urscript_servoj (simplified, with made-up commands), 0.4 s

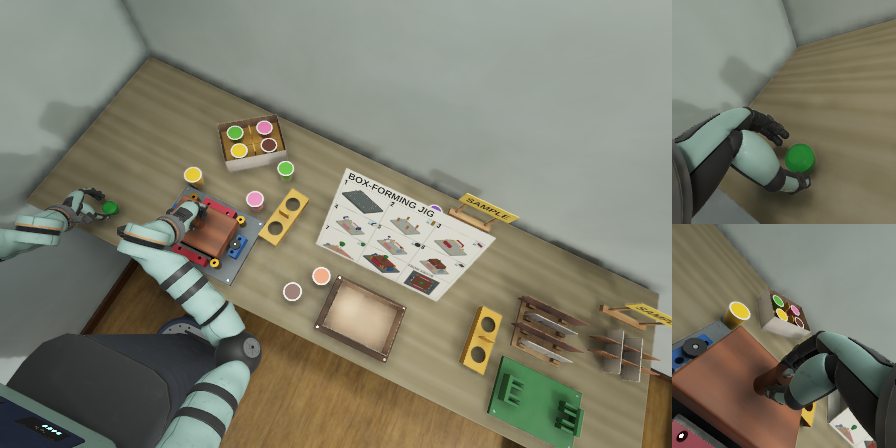R joints 51 10 -49 93 45 -114 101, 499 34 136, 5 0 -100, 100 -1 5, 18, tips 11 23 104, 15 55 105, 3 52 105. L joints 9 48 -28 117 33 -93 129, 437 311 48, 26 -22 -94, -63 -77 0, 51, tips 13 -7 104, 18 -71 105, 3 -71 105. Torso joints 289. Base. Camera 373 -315 964, 32 3 -95, 42 -90 11
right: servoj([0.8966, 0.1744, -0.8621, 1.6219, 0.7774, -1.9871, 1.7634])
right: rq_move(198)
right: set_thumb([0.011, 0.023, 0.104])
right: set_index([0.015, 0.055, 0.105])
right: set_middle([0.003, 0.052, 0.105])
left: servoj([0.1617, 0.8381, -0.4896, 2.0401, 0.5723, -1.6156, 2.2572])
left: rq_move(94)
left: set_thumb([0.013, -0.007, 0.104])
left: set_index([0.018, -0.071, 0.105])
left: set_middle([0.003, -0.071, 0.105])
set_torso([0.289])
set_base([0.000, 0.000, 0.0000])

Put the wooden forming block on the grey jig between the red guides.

right: servoj([0.8861, 0.1795, -0.8767, 1.6129, 0.7563, -1.9559, 1.7582])
right: rq_move(247)
right: set_thumb([0.013, 0.048, 0.094])
right: set_index([0.017, 0.036, 0.098])
right: set_middle([0.004, 0.046, 0.102])
left: servoj([0.1651, 0.8270, -0.4999, 2.0224, 0.5549, -1.6027, 2.2554])
left: rq_move(93)
left: set_middle([0.003, -0.071, 0.106])
set_base([0.000, 0.000, 0.0001])
